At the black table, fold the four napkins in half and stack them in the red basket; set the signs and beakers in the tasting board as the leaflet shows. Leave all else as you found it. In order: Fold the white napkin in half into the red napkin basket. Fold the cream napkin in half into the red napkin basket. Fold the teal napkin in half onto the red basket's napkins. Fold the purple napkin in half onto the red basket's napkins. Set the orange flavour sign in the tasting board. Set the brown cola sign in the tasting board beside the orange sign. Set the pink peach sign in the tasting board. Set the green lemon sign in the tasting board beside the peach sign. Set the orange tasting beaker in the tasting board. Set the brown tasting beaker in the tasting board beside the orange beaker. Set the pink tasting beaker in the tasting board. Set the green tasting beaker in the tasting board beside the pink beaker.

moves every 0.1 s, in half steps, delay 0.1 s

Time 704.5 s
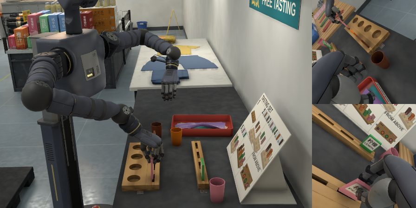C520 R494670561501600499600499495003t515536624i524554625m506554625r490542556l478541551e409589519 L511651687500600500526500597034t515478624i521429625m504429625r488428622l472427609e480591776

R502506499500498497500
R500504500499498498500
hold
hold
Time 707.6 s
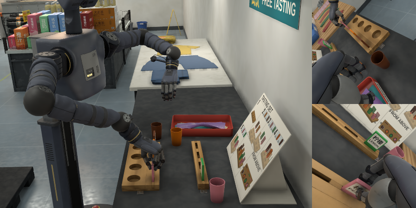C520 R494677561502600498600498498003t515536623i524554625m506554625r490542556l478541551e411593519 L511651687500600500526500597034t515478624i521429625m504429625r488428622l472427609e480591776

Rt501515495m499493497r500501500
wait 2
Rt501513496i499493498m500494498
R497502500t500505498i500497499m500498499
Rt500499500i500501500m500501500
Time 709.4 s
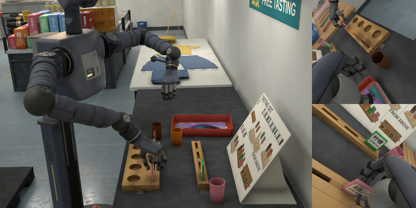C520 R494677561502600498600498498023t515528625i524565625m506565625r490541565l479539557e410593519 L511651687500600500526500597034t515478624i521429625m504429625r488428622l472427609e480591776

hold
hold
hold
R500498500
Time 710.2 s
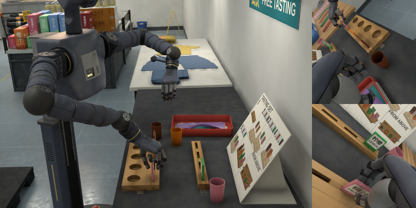C520 R494676561502600498600498498023t515528625i524565625m506565625r490540566l478539559e410592519 L511651687500600500526500597034t515478624i521429625m504429625r488428622l472427609e480591776

R502468499
R502464499
R504462499
R511464501500502500500
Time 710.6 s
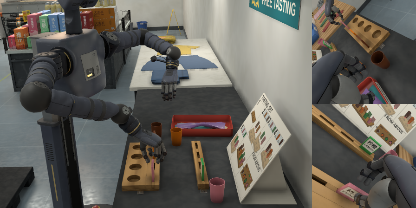C520 R495669561502600498600498498023t515528625i524565625m506565625r490540566l478539559e408590519 L511651687500600500526500597034t515478624i521429625m504429625r488428622l472427609e480591776

R521468501501502502500
R528474501502504503500
R534480499502504503500
R537488499e539482511
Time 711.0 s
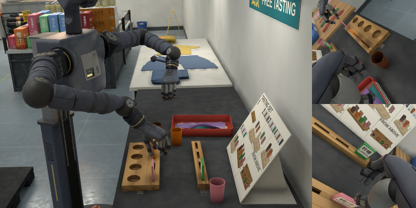C520 R499662561501600499600499495023t515528625i524565625m506565625r490540566l478539559e411586519 L511651687500600500526500597034t515478624i521429625m504429625r488428622l472427609e480591776

R540494499501502502500e537486509
R538498501
R538500501
R540500499
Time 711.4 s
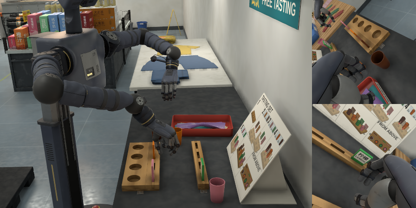C520 R508661561500600500600500494023t515528625i524565625m506565625r490540566l478539559e418584521 L511651687500600500526500597034t515478624i521429625m504429625r488428622l472427609e481591775

R540498499
R538498501
R538498501
R537500499
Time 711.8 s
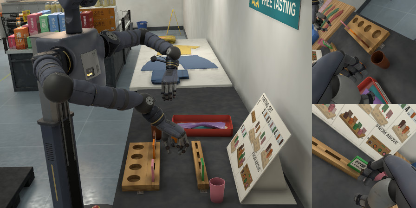C520 R516661560500600500600500494023t515528625i524565625m506565625r490540566l478539559e425584523 L511651687500600500526500597034t515478624i521429625m504429625r488428622l472427609e481591775

R539500498
R540500499e533494517
R540498499
R538498501
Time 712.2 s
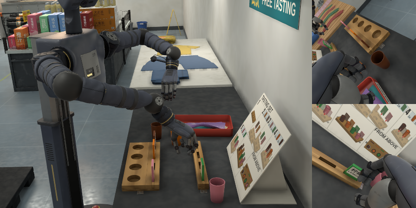C520 R525661560500600500600500494023t515528625i524565625m506565625r490540566l478539559e432584527 L511651687500600500526500597034t515478624i521429625m504429625r488428622l472427609e481591775

R538498501
R538502501
R537504499
R537510499
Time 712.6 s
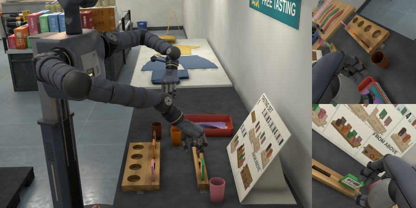C520 R533661560500600500600500494023t515528625i524565625m506565625r490540566l478539559e439584530 L511651687500600500526500597034t515478624i521429625m504429625r488428622l472427609e480592776

R536516500
R530522500
R520528500
R510534500
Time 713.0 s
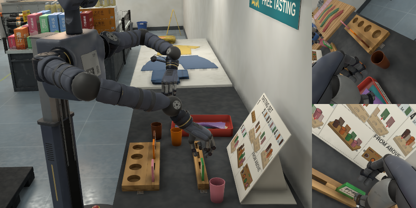C520 R540665560500600500600500494023t515528625i524565625m506565625r490540566l478539559e445587534 L511651687500600500526500597034t515478624i521429625m504429625r488428622l472427609e480592776

R502538499e509514508
R500536500
R500532500
R499528498
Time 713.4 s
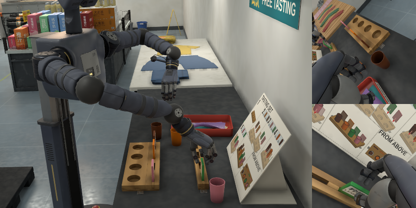C520 R541673560500600500600500494023t515528625i524565625m506565625r490540566l478539559e447591536 L511651687500600500526500597034t515478624i521429625m504429625r488428622l472427609e481591775

R499522498
R500514500
R500508500
hold
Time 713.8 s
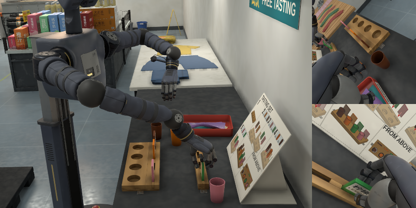C520 R541677560500600500600500494023t515528625i524565625m506565625r490540566l478539559e448594537 L511651687500600500526500597034t515478624i521429625m504429625r488428622l472427609e481591775

hold
hold
Rt500506500i500495500m501495500
hold
Rt500506500i500494500m500495500
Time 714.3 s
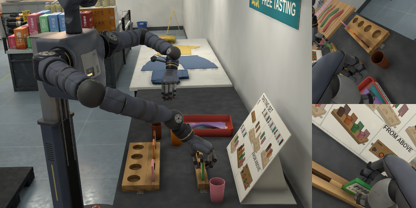C520 R541677560500600500600500494017t515531625i524563626m506563625r490540566l478539559e448594537 L511651687500600500526500597034t515478624i521429625m504429625r488428622l472427609e481591775

Rt500506500i500494500m500495500
Rt500506500i500494500m500495500
Rt500506500i500494500m500495500
Rt500504498i499498499m500499499
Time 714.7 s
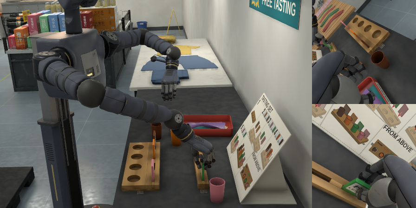C520 R541677560500600500600500494006t515537625i524557626m507558626r490540566l478539559e448594537 L511651687500600500526500597034t515478624i521429625m504429625r488428622l472427609e481591775

Rt501511496i498496498m499496498r500500498l501500499
Rt502517493i498493496m499493496r500500497l501500497
Rt502518493i498491496m499492496
Rr500500497l501500498
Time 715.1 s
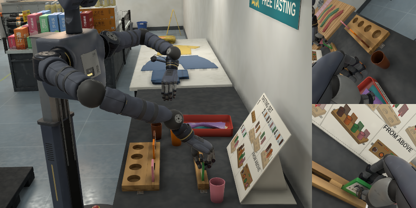C520 R541677560500600500600500494004t515538624i524556625m506557625r490540564l479539558e448594537 L511651687500600500526500597034t515478624i521429625m504429625r488428622l472427609e481591775

Ri498491497m500492496r500500497l501500498
Rl500500498
Rr500500497l500500498
hold
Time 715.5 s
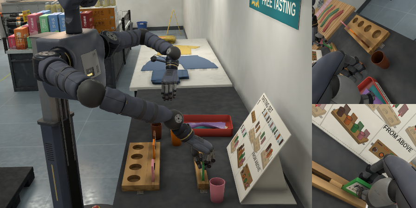C520 R541677560500600500600500494003t515539624i524556625m507557625r490540561l479540554e448594537 L511651687500600500526500597034t515478624i521429625m504429625r488428622l472427609e481591775

Rr500501497l500501498
hold
R500496500
R500492500r500501498l500501499
R500486500
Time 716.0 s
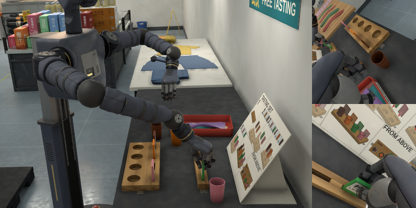C520 R541677560500600500600500494003t515539624i524556625m507557625r490541558l478541552e448594537 L511651687500600500526500597034t515478624i521429625m504429625r488428622l472427609e481591775

R500484500
R500482500r499502499l500501499
R500482500
R498482501
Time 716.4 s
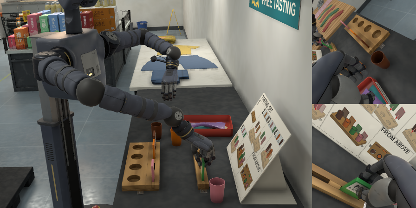C520 R541675560500600500600500494003t515539624i524556625m507557625r490542556l478541551e447593536 L511651687500600500526500597034t515478624i521429625m504429625r488428622l472427609e481591775

R497480500
R494478499
R492476499
R486476501
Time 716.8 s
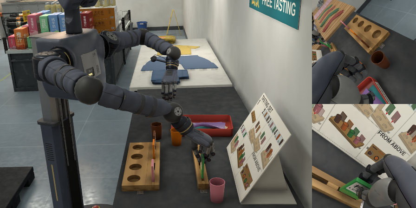C520 R541670560500600500600500494003t515539624i524556625m507557625r489543556l478542551e446590535 L511651687500600500526500597034t515478624i521429625m504429625r488428622l472427609e481591775

R481480502
R472482509e481482485
R456484521e473480481
R445488530e468484479
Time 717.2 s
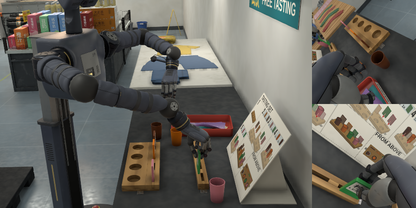C520 R536665561500600500600500494003t515539624i524556625m507557625r489543556l478542551e443587533 L511651687500600500526500597034t515478624i521429625m504429625r488428622l472427609e481591775

R444494536
R449500539
R453500544500500500500
R454500545
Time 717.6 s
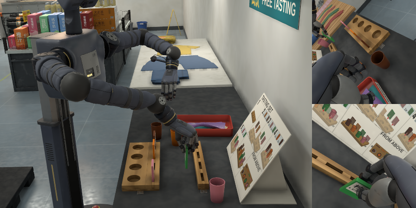C520 R525664568500600500600500494003t515539624i524556625m507557625r489543556l478542551e437586529 L511651687500600500526500597034t515478624i521429625m504429625r488428622l472427609e480592776

R453500541
R451502538
R447504533e487502493
R442506527e479504489
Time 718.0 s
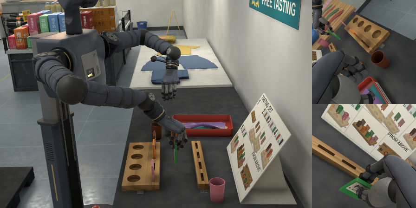C520 R515664577501600500600499494003t515539624i524556625m507557625r489543556l478542551e434588527 L511651687500600500526500597034t515478624i521429625m504429625r488428622l472427609e480592776

R440506521e475506487
R441508512e472508486
R443512508499498498500e469512486
R454514503e474510490
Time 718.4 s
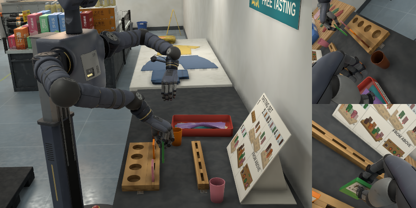C520 R503665582501600500600499494003t515539624i524556625m507557625r489543556l478542551e429589525 L511651687500600500526500597034t515478624i521429625m504429625r488428622l472427609e481592776

R468512502500500500500e481508492
R483510501
R490508500
R494506499
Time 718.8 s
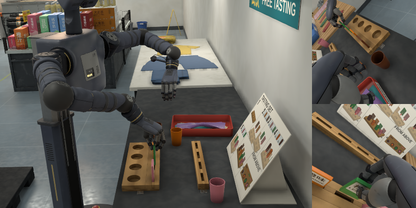C520 R495668583502600499600498495003t515539624i524556625m507557625r489543556l478542551e424591523 L511651687500600500526500597034t515478624i521429625m504429625r488428622l472427609e480591776

R497502500
hold
hold
R500502500
R500504500502500499500
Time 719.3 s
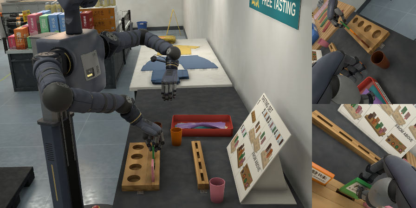C520 R494669583501600499600499495003t515539624i524556625m507557625r489543556l478542551e424592523 L511651687500600500526500597034t515478624i521429625m504429625r488428622l472427609e480591776

R500506500
R499506498
R497506500502500499500
R497508500
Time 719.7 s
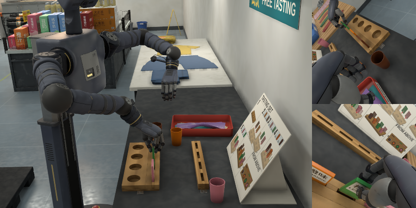C520 R494670583502600500600498495003t515539624i524556625m507557625r489543556l478542551e423593523 L511651687500600500526500597034t515478624i521429625m504429625r488428622l472427609e480591776

R498508501
R500508500502500499500
R500506500
R500504500
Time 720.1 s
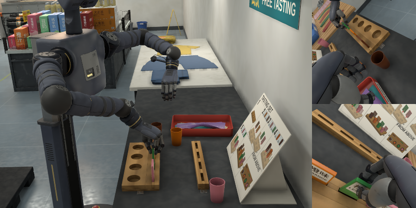C520 R494672583503600502600497494003t515539624i524556625m507557625r489543556l478542551e423594523 L511651687500600500526500597034t515478624i521429625m504429625r488428622l472427609e480591776

hold
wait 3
R497502500t503516494m499491496
R497506500
R500506500500502500500
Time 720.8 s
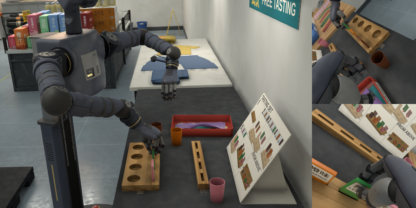C520 R494672583503600502600497494003t515539624i524556625m507557625r489543556l478542551e423595523 L511651687500600500526500597034t515478624i521429625m504429625r488428622l472427609e480591776

R500506500
R500506500
R500508500
R500508500
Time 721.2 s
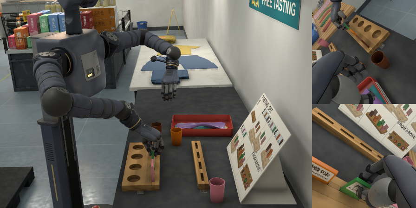C520 R494674583503600502600497494003t515538624i524556625m507557625r489543556l478542551e423596523 L511651687500600500526500597034t515478624i521429625m504429625r488428622l472427609e480591776

R500508500
R500508500
R500508500
R500506500
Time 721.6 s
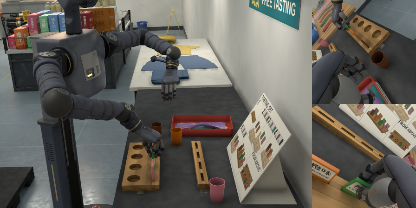C520 R494676583503600502600497494003t515538624i524556625m507557625r489543556l478542551e423597523 L511651687500600500526500597034t515478624i521429625m504429625r488428622l472427609e480591776

R500506500
hold
R498504501
hold
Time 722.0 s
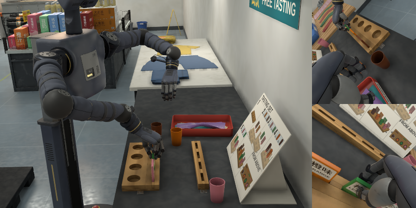C520 R494677583503600502600497494003t515538624i524556625m507557625r489543556l478542551e423598523 L511651687500600500526500597034t515478624i521429625m504429625r488428622l472427609e480591776

R500502500
R499504498
R500506500
hold
R500500500t501516494
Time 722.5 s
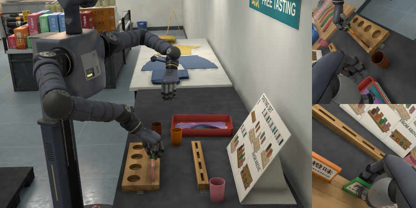C520 R494677583503600502600497494003t515539624i524556625m507557625r489543556l478542551e423598523 L511651687500600500526500597034t515478624i521429625m504429625r488428622l472427609e480591776

R499500498500500500500
hold
hold
hold
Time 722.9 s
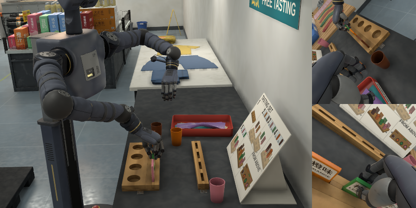C520 R494677583503600501600497494003t515538624i524556625m507557625r489543556l478542551e423598523 L511651687500600500526500597034t515478624i521429625m504429625r488428622l472427609e480592776

hold
Rt501514495i499493497m499493496
Rt500506498i500497499m500497499
Rt500499500i500501500m500501500
Rt500498500i499502500m500502500
Rt500497500i500503500m500503500
Rt500497500i500504500m500504500
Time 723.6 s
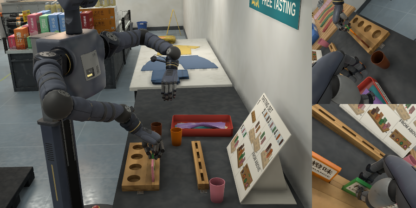C520 R494677583503600501600497494008t515536624i524558625m506558625r489543556l478542551e423598523 L511651687500600500526500597034t515478624i521429625m504429625r488428622l472427609e480591776

Rt500492500i500508500m500507500r500498504l501498503
Ri500506500r500499503l500499503
Rr500498507l500499503
Rr500500504l501497504
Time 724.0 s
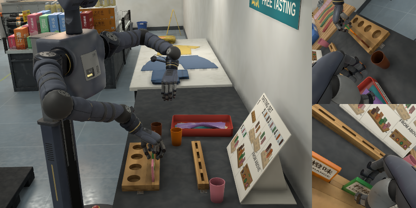C520 R494678583503600501600497494020t514530624i524565625m506565625r490542558l478541553e423598523 L511651687500600500526500597034t515478624i521429625m504429625r488428622l472427609e480591776

Rr500500504l501498504
Rr500500502
Rr500500502l501500502
hold
Rr500500501l500500502
Rr500499501
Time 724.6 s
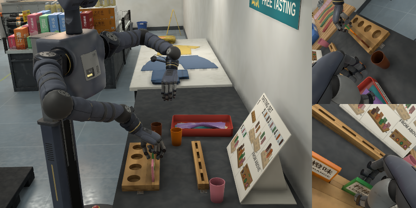C520 R494677583503600501600497494023t514528624i524565625m506566625r490541565l479539559e423598523 L511651687500600500526500597034t515478624i521429625m504429625r488428622l472427609e480591776

Lt500502500i501496501m500499500
Rr500499501 Lt500511502i501486503m500491502r500507497l501504499
Lt500523501i502478501m501479502r501527479l504519492
Lt500529499i502473498m502471500r502532458l507532475
Lt500523497m502475498r503519457l506529460
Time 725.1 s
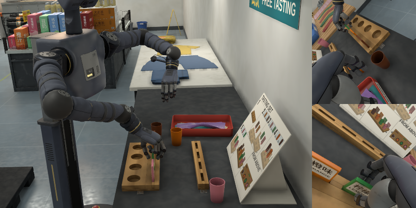C520 R494677583503600501600497494023t514528624i524565625m506566625r490540566l478539560e423598523 L511651687500600500526500597067t515494626i522411628m505414627r487449608l475441604e480591776

Li501488497r501505471l503512462
Ll501502480
hold
Lr500500498l500500498
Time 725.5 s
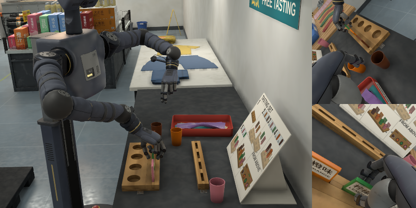C520 R494677583503600501600497494023t514528624i524565625m506566625r490540566l478539560e423598523 L511651687500600500526500597096t515512623i523396625m506394625r490461570l479462563e480591776

Lr500500498l500500498
Lr500500498l500500498
R500498500t501492500i500509500m500508500 Lt500491501i500508500m500509500r500499497l500500498
R500496500t501483500i500517500m500517500 Lt500489501i500510500m500512500
R500490500t500477500i500523500m500521501 L500500497500498500500t500493501i500505500m500505500
R500482500t500479500i500520500m500520500 L500500497500494500500t500498500i501500500m500501500
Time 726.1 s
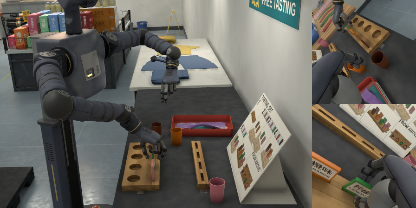C520 R494677583503600501600497494039t515520625i524574626m507574625r490540566l478539560e423598523 L511651687500600500526500597087t515504624i523404625m506402625r490460567l479461560e480591776

R500474500 L501500494500492500500t500494501i500503501m500503500r500500499l500500499
R498468501 L502500493500488500500t500498500i500503500m500503500r500500499l500499500
R500462500 L501500489499484498500t500496500i500503500
R503462498 L502500483499478498500t500501500i500500499r500500501
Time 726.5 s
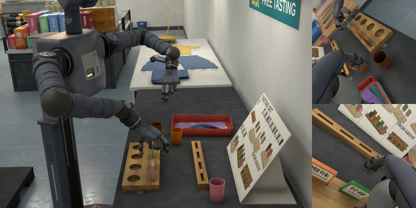C520 R494672583503600501600497494079t515500625i524594626m507593625r490540566l478539560e422595523 L512651685500600500520500598078t515499625i524406626m506406625r490460566l479461559e480591776

R506464495 L504500479500474500500t500501500i500499500
R509472493 L504502476500474500500i500499500l500501500
R513478487e500480500 L504502476500474500500
R518482484e503476500 L504502476500474500500
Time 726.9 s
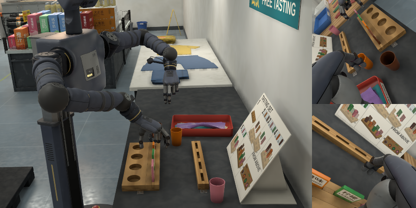C520 R495664582503600501600497494080t515499625i524594626m507594625r490540566l478539560e421591522 L512652681500600500502500600079t515500625i524406625m506406625r490460566l478461560e481592775

R523482480500502503500e507480502 L504502476500474500500
R526486478498502504500 L504504476500474500500
R529486475498504504500 L504502476500474500500
R532488473 L506504475499474498500
